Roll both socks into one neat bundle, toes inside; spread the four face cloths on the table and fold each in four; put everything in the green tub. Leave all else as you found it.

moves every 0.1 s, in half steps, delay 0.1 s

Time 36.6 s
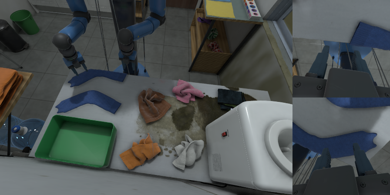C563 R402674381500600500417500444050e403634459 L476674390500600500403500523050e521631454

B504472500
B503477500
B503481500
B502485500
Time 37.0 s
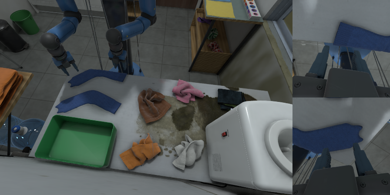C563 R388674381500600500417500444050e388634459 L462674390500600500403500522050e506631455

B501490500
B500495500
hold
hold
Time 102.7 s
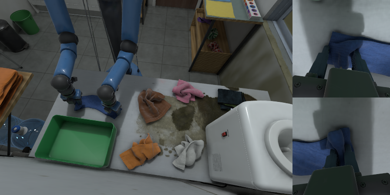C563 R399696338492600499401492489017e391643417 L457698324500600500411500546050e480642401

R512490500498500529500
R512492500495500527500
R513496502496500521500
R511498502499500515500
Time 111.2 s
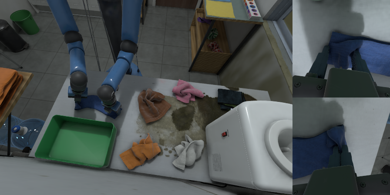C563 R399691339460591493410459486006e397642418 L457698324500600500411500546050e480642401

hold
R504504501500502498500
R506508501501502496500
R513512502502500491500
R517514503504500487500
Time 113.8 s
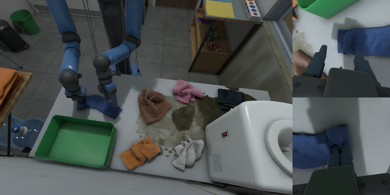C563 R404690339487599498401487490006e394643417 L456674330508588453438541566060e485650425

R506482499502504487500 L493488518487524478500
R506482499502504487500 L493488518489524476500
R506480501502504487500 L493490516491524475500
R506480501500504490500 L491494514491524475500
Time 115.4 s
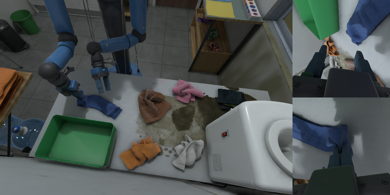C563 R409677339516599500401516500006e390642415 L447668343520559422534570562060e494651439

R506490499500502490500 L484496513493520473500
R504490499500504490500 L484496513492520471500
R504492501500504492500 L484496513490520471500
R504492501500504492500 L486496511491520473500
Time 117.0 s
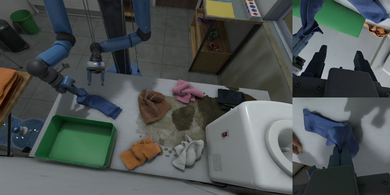C563 R413669339543590496410543509006e386643417 L433665352506520402599510508060e502650442

R504494501498502488500 L483504507490514469500
R504494499500504490500 L482504510490514469500
R504492499500504492500 L482504510490514469500
R506492501 L479506508488512470500
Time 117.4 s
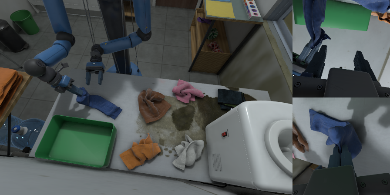C563 R414668339549587494413549511006e385643418 L429666354500512401599490499060e503650442

R506494501 L479508508488512470500
R506494501 L477508509490512469500
R504494499 L477510509489512467500
R504494499 L475512509490512469500
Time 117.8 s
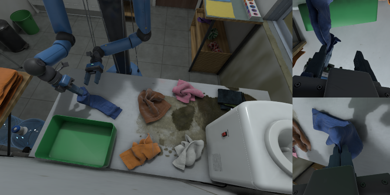C563 R415667339550587494414550511006e385643418 L424668356492503400592463492060e502650441

R504494501 L479512508491510475500
R504496501 L485508505495506483500
L492504502498502490500
hold
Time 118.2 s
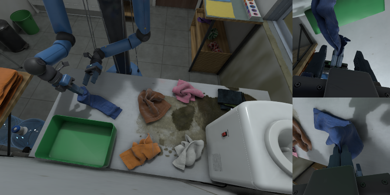C563 R416666340550587494414550511006e386643418 L420670357488500401586450489060e501650441

hold
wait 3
R500498500 L502498502
hold
hold
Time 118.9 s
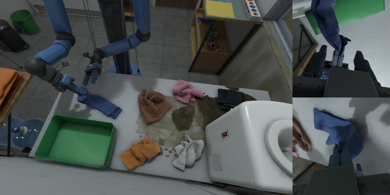C563 R416666339550587494414550511006e386643418 L421670357488500401586450489060e501650441

hold
L500500490500500500524
L498500480
L498500472
L497498464
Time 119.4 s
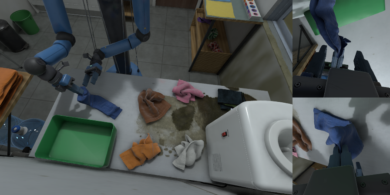C563 R416666339550587494414550511006e386643418 L420670354488500401586450489073e499650441

L496498460
L497498462
L497498462
L496498460
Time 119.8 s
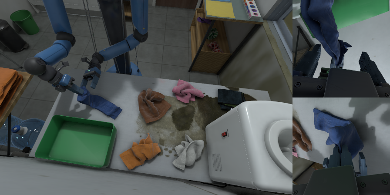C563 R416666339550587494414550511006e386643418 L420670347488500401586450489084e496651440

L496500460
L497498462
L498498470
L500498480
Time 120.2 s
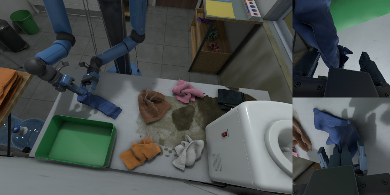C563 R416666339550587494414550511006e386643418 L419669337488500401586450489084e491651437

L500500490
hold
hold
L500498500500500500460
L500498500500500500460
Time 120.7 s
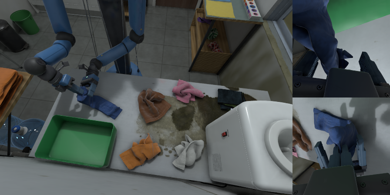C563 R416666339550587494414550511006e386643418 L419669335488500401586450489084e490651437

L500500500500500500460
L500500500500500500460
L500500500498500500460
L500500502498500500490
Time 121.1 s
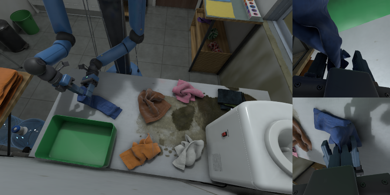C563 R416666339550587494414550511006e386643418 L419669335488500401586450489046e490651437

L500500502500500500490
L500498500500500500490
L500498500500500500490
L500500500500500500490
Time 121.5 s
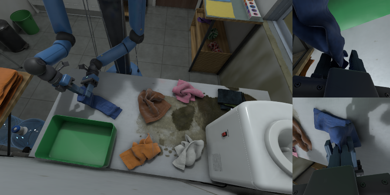C563 R416666339550587494414550511006e386643418 L419669335488500401586450489031e490651437

L500500500500500500490
L500498500500500500491
L500498500500500500491
L500500500500500500490
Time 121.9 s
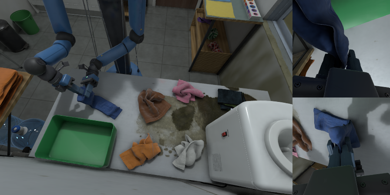C563 R416666339550587494414550511006e386643418 L419669335488500401586450489029e490651437

L500500500500500500490
L502498500500500500492
L502498500500500500492
L500500502500500500491
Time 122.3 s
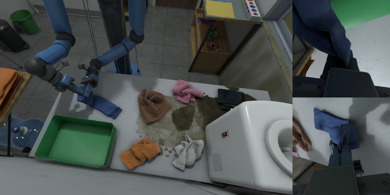C563 R416666339550587494414550511006e386643418 L419669335488500401586450489018e490651437

L500500502500500500491
R496500501 L502498500500500500494
L502498500500500500494
L502498500500500500494
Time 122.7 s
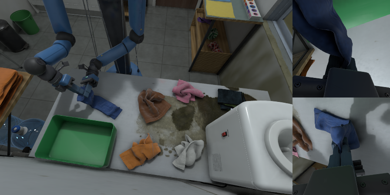C563 R416666339550586494414550511006e386643418 L418669335487500401586450489012e490651436

L504500499500500500494
L504498499500500500494
L502498500500500500494
L502500500
L500500500
hold
L500500500
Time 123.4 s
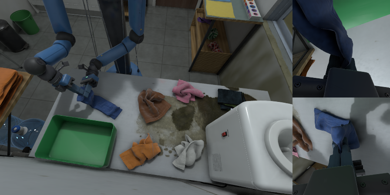C563 R416666339550586494414550511006e386643418 L418670335487500401586450489011e490651436

L498502500
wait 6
R500498500500500500516
hold
hold
hold
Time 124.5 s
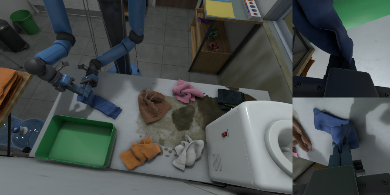C563 R416666339550587494414550511006e386643418 L418670335487500401586450489011e490651436

hold
hold
hold
hold
R496494501499502496500
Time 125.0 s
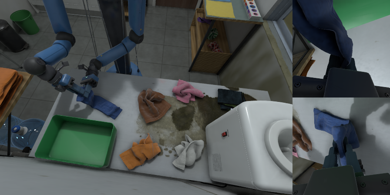C563 R416666339550587494414550511022e386643418 L418670335487500401586450489011e490651436

R492484502498504492500
R486474503498506488500
R480470504497510486500
R480474502498516488500
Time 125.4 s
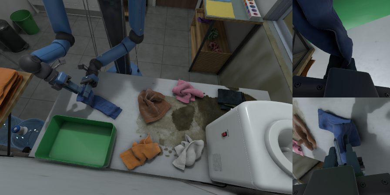C563 R414662340555583491418556514022e384644419 L418670335487500401586450489011e490651436

R482480500498522492500
R481484498497528495500
R481484498497530495500
R479486498497532495500
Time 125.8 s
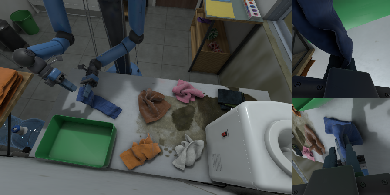C563 R409658340557579478425561527022e382645423 L418670335487500401586450489011e490651436

R479486496497532495500
R477486498497530496500
R477486498499532496500
R477486498499532494500
